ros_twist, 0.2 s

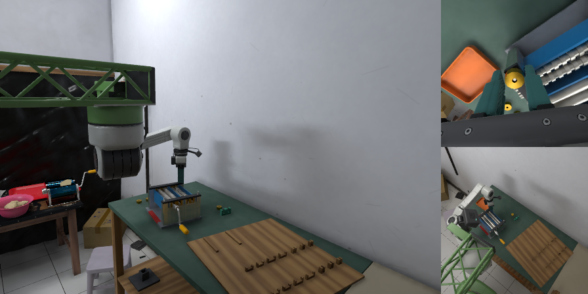R 780 287 134, 0 0 -100, -60 -80 0, 31. Base. Camera -2 -701 569, 72 67 -21, 69 -73 4

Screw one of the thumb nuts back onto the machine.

twist: {linear: {x: -0.003, y: -0.004, z: -0.001}, angular: {x: 0.00, y: 0.00, z: 0.00}}
gripper: {position: 0.000}
cmd_vel: {linear: {x: 0.000, y: 0.000}, angular: {z: 0.00}}
